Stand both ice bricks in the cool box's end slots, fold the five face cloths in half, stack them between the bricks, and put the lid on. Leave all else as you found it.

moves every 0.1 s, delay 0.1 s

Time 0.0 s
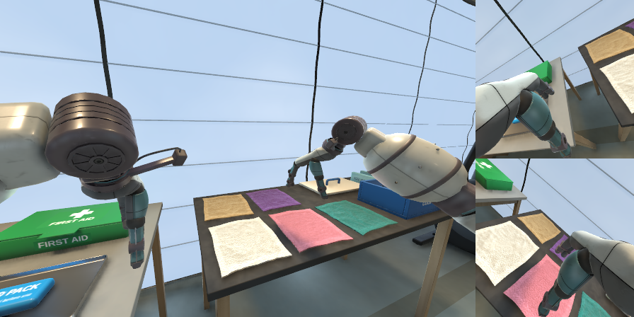C511 R566558396499600500444500583119t521486652i530630654m506630655e651566310 L444559328500600500556500417119t522514652i530370654m506370654e366521238 E466511

hold
E490506
E465519
E431538
E401555
E384565
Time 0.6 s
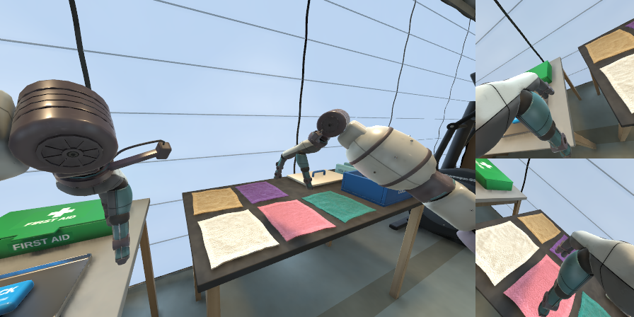C515 R539556403499600500432500573119t521486652i530630654m506630655e636564332 L429557318500600500568500427119t522514652i530370654m506370654e366519217 E457516

E387563
E410550
E445531
hold
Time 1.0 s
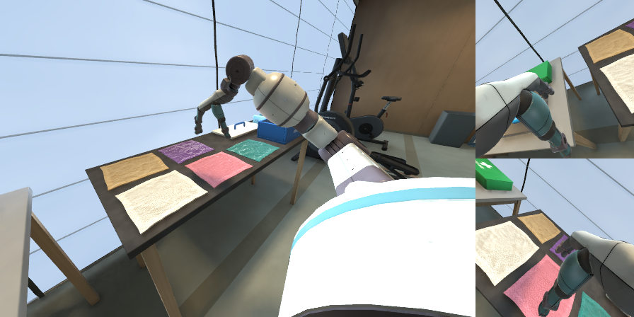C528 R466551405499600499409500540119t521486652i530630654m506630655e583558378 L399552283500600500591500459119t522514652i530370654m506370654e381514165 E434528

hold
hold
hold
hold
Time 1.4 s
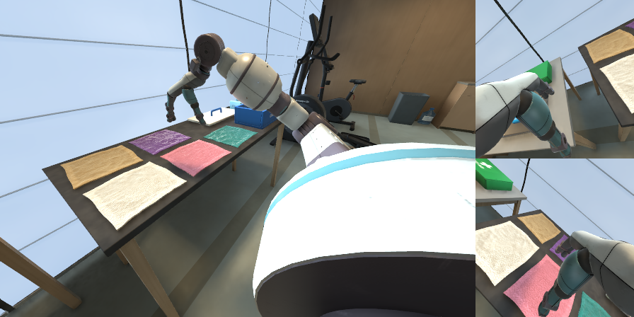C531 R450550401499600499405500532119t521486652i530630654m506630655e569557385 L394551274500600500595500468119t522514652i530370654m506370654e387513154 E428531

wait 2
B500499500
B500498500
B500496499
B500494499
B500493499
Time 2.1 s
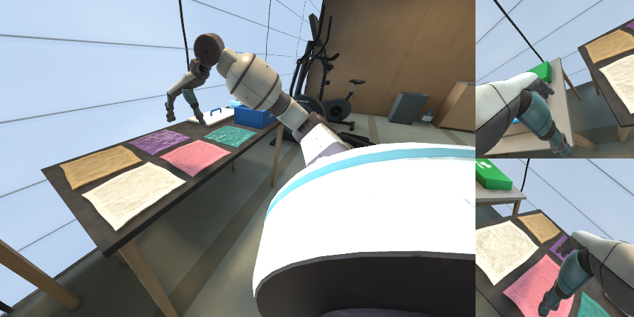C531 R450549401499600499405500532119t521486652i530630654m506630655e569557385 L394551274500600500595500468119t522514652i530370654m506370654e387513155 E428531

B500491499
B499490498
B499488498
B499487498
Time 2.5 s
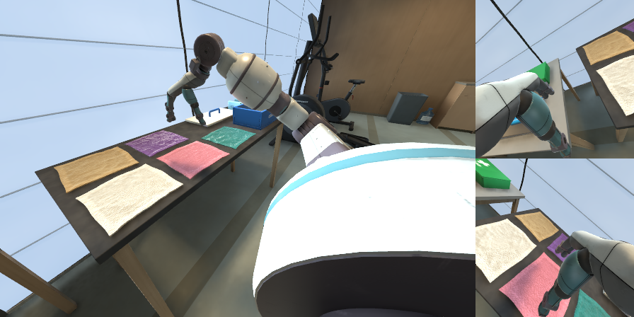C531 R450549401499600499405500532119t521486652i530630654m506630655e569557385 L394551274500600500595500468119t522514652i530370654m506370654e387513155 E428531

B500485498
B500484497
B500483497
B499481497
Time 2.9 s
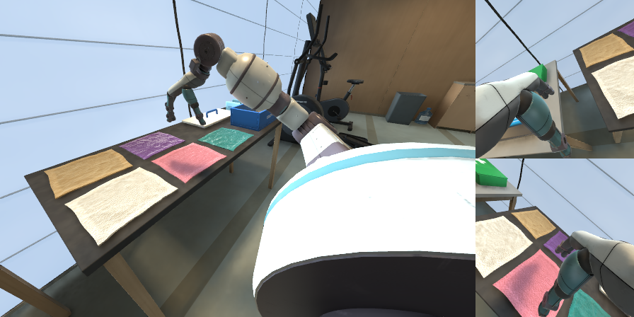C531 R450550401499600499405500532119t521486652i530630654m506630655e569557385 L394551274500600500595500468119t522514652i530370654m506370654e387513154 E428531

B499480497
B499478497
B499477496
B499475496
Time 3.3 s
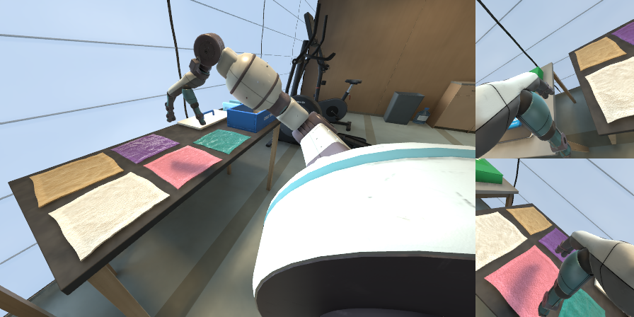C531 R450549401499600499405500532119t521486652i530630654m506630655e569557385 L394551274500600500595500468119t522514652i530370654m506370654e387513155 E428531

B499475496
B500473496
B499472495
B499471495
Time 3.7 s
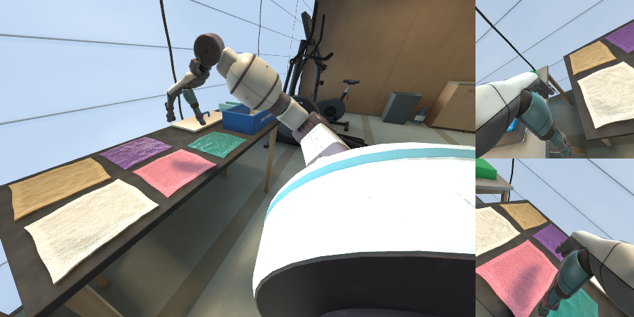C531 R450549401499600499405499532119t521486652i530630654m506630655e568557384 L394551274500600500595500468119t522514652i530370654m506370654e386513153 E428531

B499470495
B499468495
B499467495
B499466495
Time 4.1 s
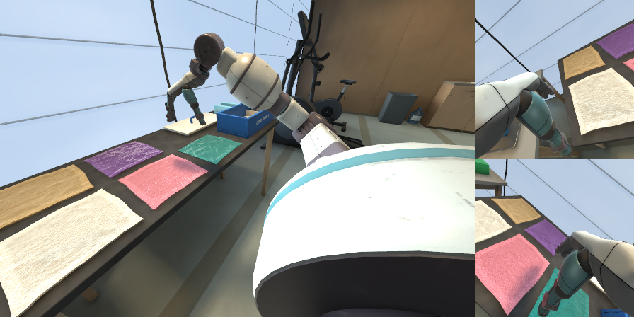C531 R450549401499600499405500532119t521486652i530630654m506630655e568557384 L394551274500600500595500468119t522514652i530370654m506370654e386513153 E428531

B499465495
B499464494
B499464494
B498463494
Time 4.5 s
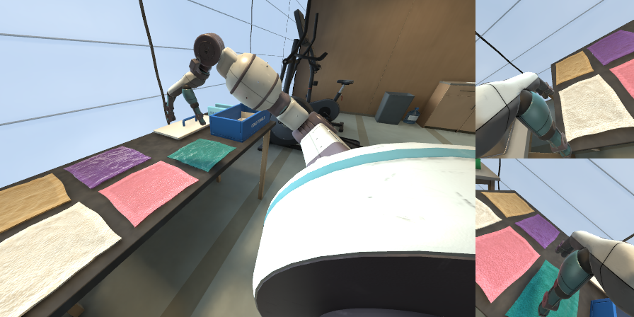C531 R450549401499600499405500532119t521486652i530630654m506630655e568557383 L394551274500600500595500468119t522514652i530370654m506370654e386513152 E428531

B498462494
B498461494
B499460494
B499459494
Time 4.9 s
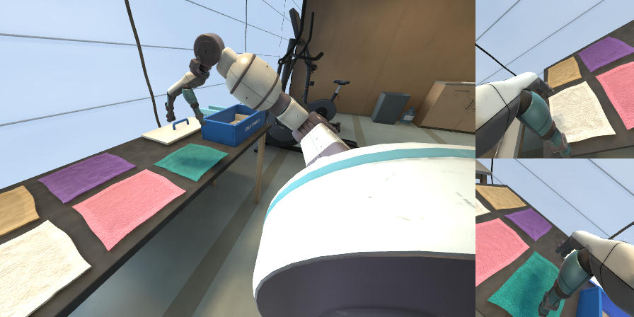C531 R450549401499600499405499532119t521486652i530630654m506630655e569557385 L394551274500600500595500468119t522514652i530370654m506370654e387513155 E428531

B499459493
B498459493
B498458493
B498457493
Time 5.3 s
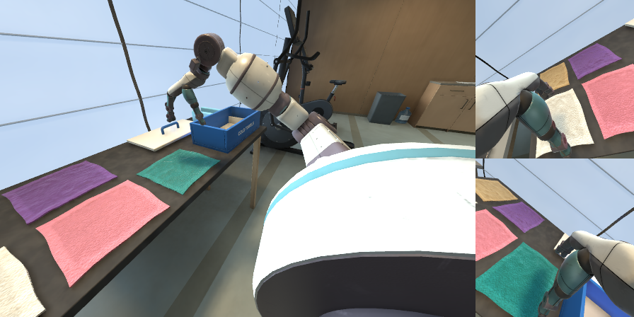C531 R450549401499600499405500532119t521486652i530630654m506630655e569557385 L394551274500600500595500468119t522514652i530370654m506370654e387513155 E428531

B499457493
B499457493
B499457493
B498456493
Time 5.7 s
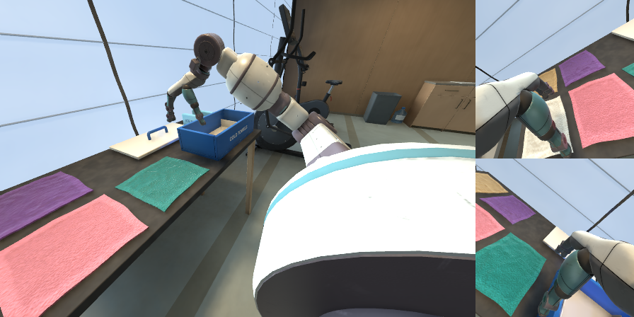C531 R450550401499600499405500532119t521486652i530630654m506630655e569557385 L394551274500600500595500468119t522514652i530370654m506370654e387513154 E428532

B498456493
B498456493
B499456493
B499456493
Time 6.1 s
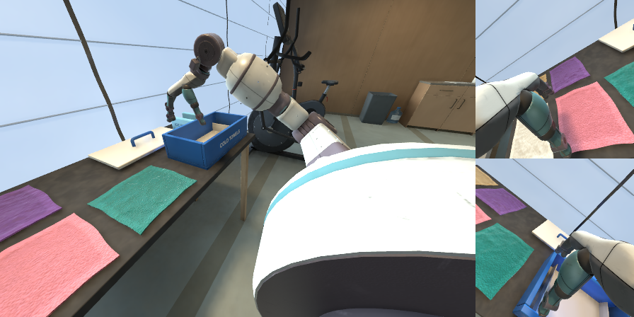C531 R450550401499600499405499532119t521486652i530630654m506630655e568557383 L394551274500600500595500468119t522514652i530370654m506370654e386513152 E428532

B499456493
B498456493
B498456493
B498456493
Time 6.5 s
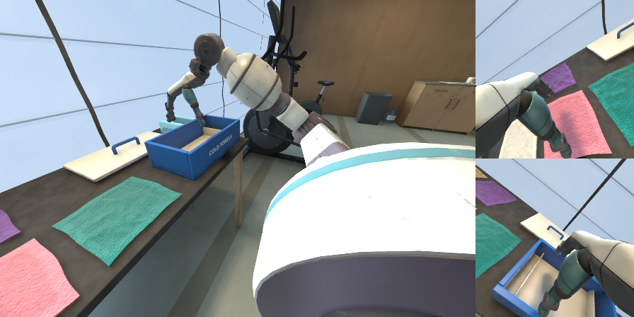C531 R450550401499600499405500532119t521486652i530630654m506630655e568557383 L394551274500600500595500468119t522514652i530370654m506370654e386513152 E428531

B499456493
B499457493
B498457493
B498458494
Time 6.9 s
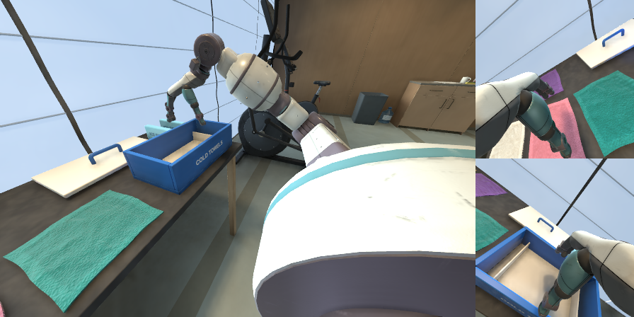C531 R450550401499600499405500532119t521486652i530630654m506630655e568557383 L394551274500600500595500468119t522514652i530370654m506370654e386513152 E428532

B498458494
B499459493
B499459493
B499460494
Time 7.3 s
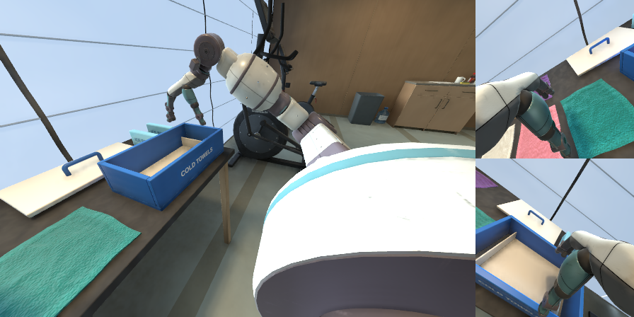C531 R450550401499600499405499532119t521486652i530630654m506630655e569557385 L394551274500600500595500468119t522514652i530370654m506370654e387513154 E428531

B498460494
B498461494
B499462494
B499463494
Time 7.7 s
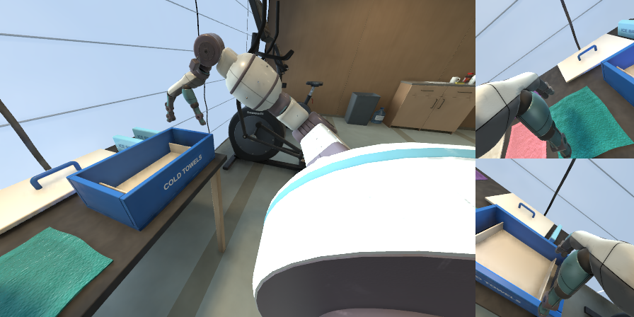C531 R450549401499600499405499532119t521486652i530630654m506630655e568557383 L394551274500600500595500468119t522514652i530370654m506370654e386513152 E428531

B499464494
B499465494
B499466494
B499466495
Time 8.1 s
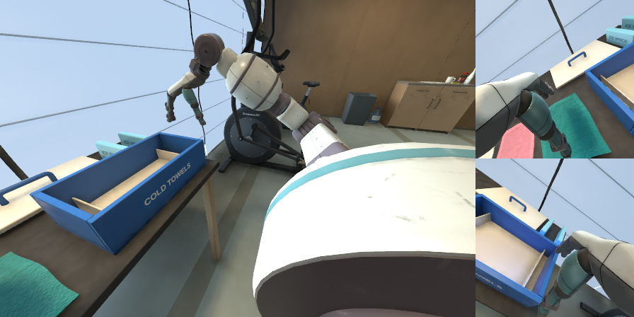C531 R450550401499600499405500532119t521486652i530630654m506630655e569557385 L394551274500600500595500468119t522514652i530370654m506370654e387513154 E428532

B499467495
B499469495
B499470495
B499471496
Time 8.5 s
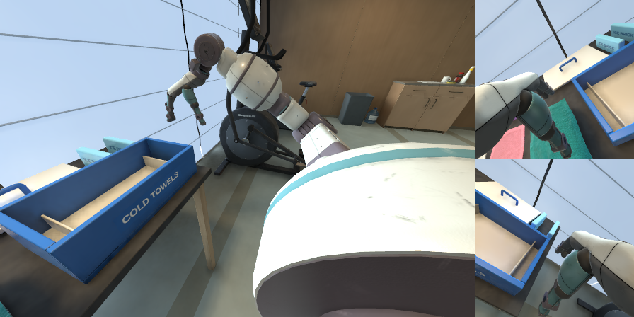C531 R450550401499600499405500532119t521486652i530630654m506630655e568557383 L394551274500600500595500468119t522514652i530370654m506370654e386513153 E428532

B499472496
B499473495
B499475495
B499476496
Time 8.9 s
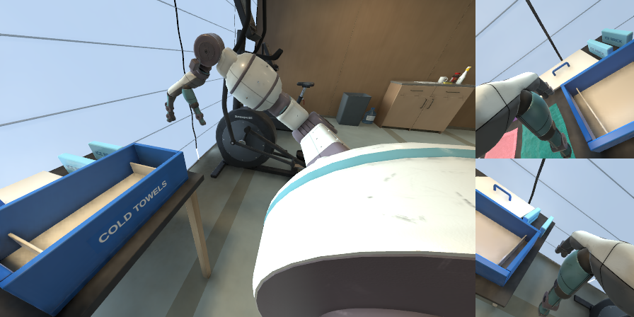C531 R450550401499600499405500532119t521486652i530630654m506630655e568557384 L394551274500600500595500468119t522514652i530370654m506370654e387513153 E428531

B499477497
B499478497
B499480497
B499482497
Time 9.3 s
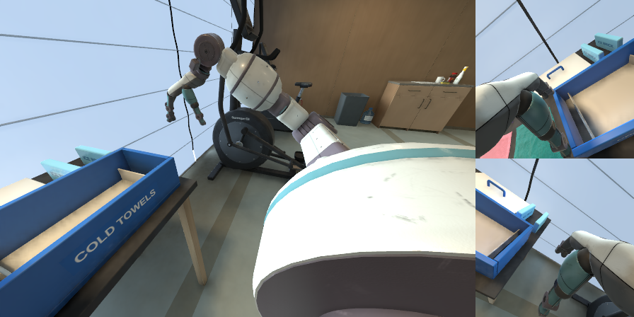C531 R450550401499600499405500532119t521486652i530630654m506630655e568557384 L394551274500600500595500468119t522514652i530370654m506370654e387513153 E428531

B500483497
B500484497
B500486498
B499487498
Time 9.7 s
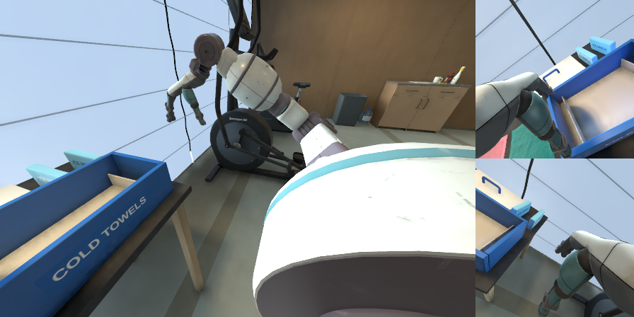C531 R450550401499600499405500532119t521486652i530630654m506630655e569557385 L394551274500600500595500468119t522514652i530370654m506370654e387513154 E428531

B499489498
B500490498
B500492499
B500493499
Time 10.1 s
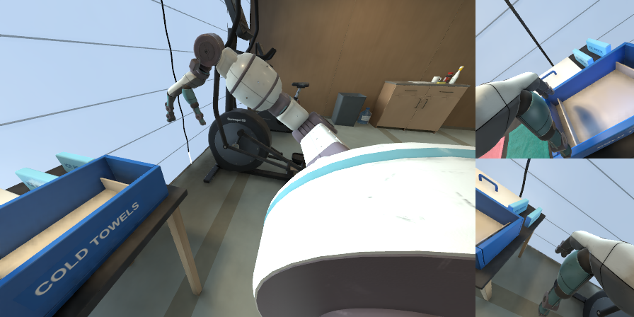C531 R450549401499600499405499532119t521486652i530630654m506630655e569557385 L394550274500600500595500468119t522514652i530370654m506370654e387513154 E428531

B500495500
B500497500
B500498500
hold
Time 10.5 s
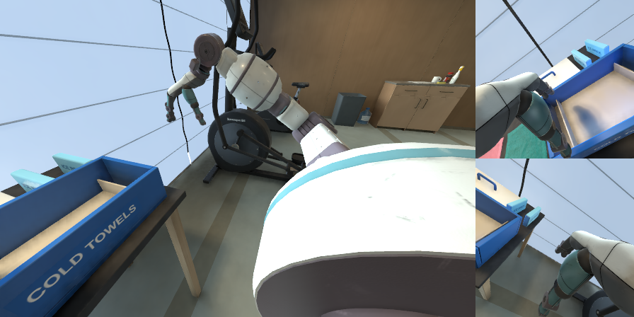C531 R450550401499600499405500532119t521486652i530630654m506630655e569557385 L394551274500600500595500468119t522514652i530370654m506370654e387513154 E428532

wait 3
E501500
E514499
E540498
E575496
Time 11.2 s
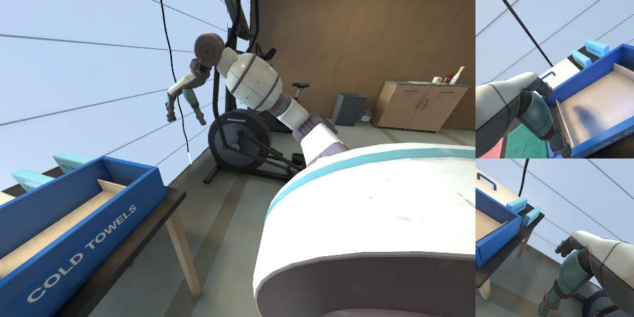C531 R454550402499600499406500534119t521486652i530630654m506630655e573557383 L395551276500600500594500466119t522514652i530370654m506370654e385513157 E430531

E609495
E634494
E646493
E644493
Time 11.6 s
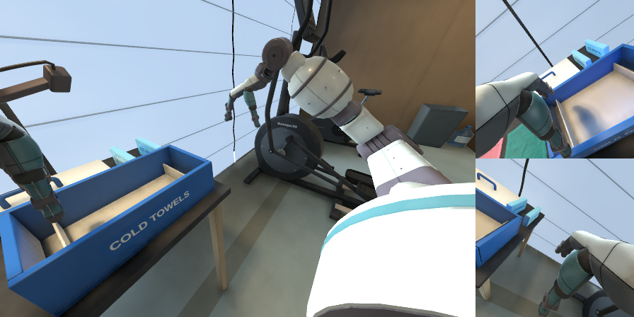C530 R531550405499600500429500570119t521486652i530630654m506630655e631558338 L425551315500600500571500429119t522514652i530370654m506370654e366513211 E455530

E629494
E601495
E564497
hold
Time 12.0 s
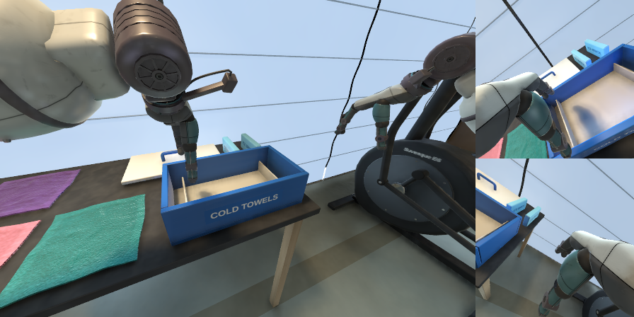C529 R610551370499600500469500595119t521486652i530630654m506630655e668558265 L474552340500600500530500405119t522514652i530370654m506370654e374514274 E482529

hold
hold
hold
hold
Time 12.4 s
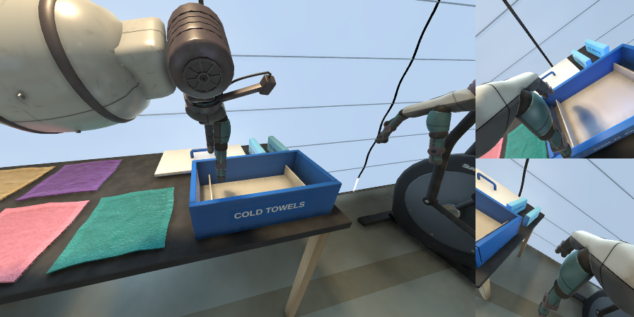C529 R626551357499600500480500598119t521486652i530630654m506630655e671558245 L487552342500600500519500402119t522514652i530370654m506370654e380514288 E489529

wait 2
B508500500
B522500500
B539500500
B551500500
B557500500
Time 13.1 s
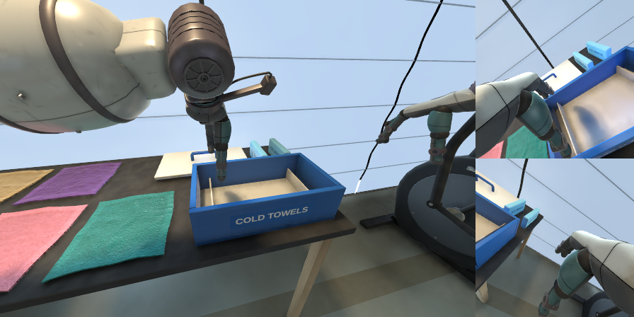C528 R626550357499600501480499598119t521486652i530630654m506630655e670559249 L487551342500600501519501402119t522514652i530370654m506370654e380514292 E489529

B554500500
B545500500
B530500500
B513500500
